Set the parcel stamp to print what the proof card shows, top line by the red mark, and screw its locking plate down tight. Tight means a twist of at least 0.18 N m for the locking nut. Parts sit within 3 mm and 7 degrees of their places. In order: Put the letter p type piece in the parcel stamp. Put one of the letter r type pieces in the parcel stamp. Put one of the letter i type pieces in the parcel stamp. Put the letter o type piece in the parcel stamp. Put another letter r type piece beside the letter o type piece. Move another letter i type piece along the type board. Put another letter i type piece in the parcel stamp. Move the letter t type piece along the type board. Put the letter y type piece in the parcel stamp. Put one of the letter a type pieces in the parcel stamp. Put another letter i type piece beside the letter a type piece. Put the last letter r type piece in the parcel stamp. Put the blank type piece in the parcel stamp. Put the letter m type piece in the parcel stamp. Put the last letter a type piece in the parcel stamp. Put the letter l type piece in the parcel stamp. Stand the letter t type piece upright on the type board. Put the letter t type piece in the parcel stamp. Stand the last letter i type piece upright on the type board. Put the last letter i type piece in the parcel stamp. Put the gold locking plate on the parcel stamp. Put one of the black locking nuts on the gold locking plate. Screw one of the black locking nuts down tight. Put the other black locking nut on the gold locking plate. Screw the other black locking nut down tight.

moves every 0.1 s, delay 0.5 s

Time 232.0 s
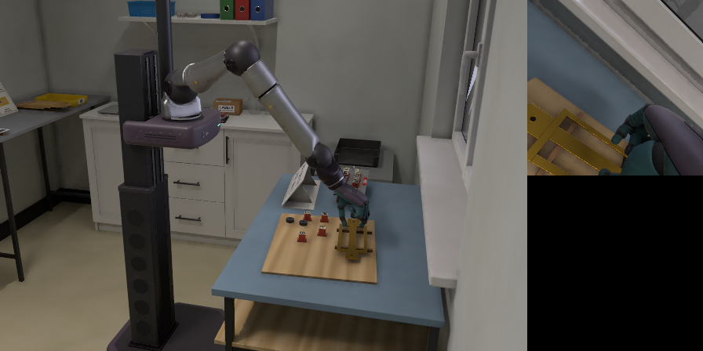C520 R569673619500600500599500483021t515522624i515572625m506543574r490540566l479539559e485554631

hold
R499500501
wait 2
Rt500499500i500501500m500501501
Rt500492502i501510502m500501512
Rt500480502i502518502m499512533
Rt500472499i505528499m498541547
Rt500474497i507523497m498554538
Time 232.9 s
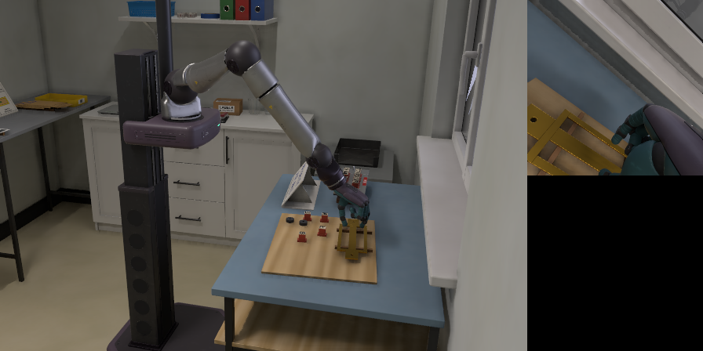C520 R569674619500600500599500483021t515522624i515572625m506543574r490540566l479539559e486554632

Ri506515497m501550518
Rm502528502
Rm502512499
hold
R499505501500500499500t500501500i501499500m501500500
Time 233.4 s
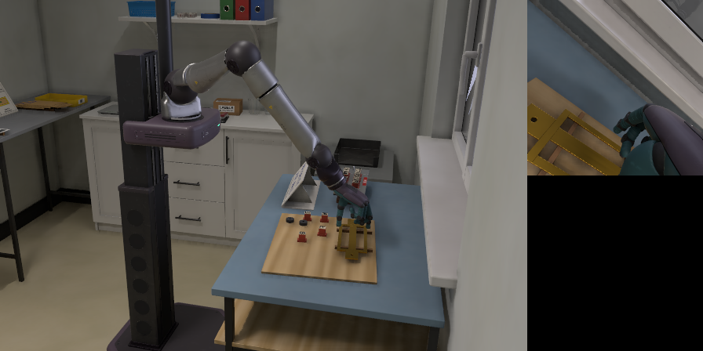C520 R569674619500600500599500483078t515495625i520600626m504577623r490540566l479539559e486554632

R499516501500500498500m500499500
R499525501
R500528501
R500523501
R500514502
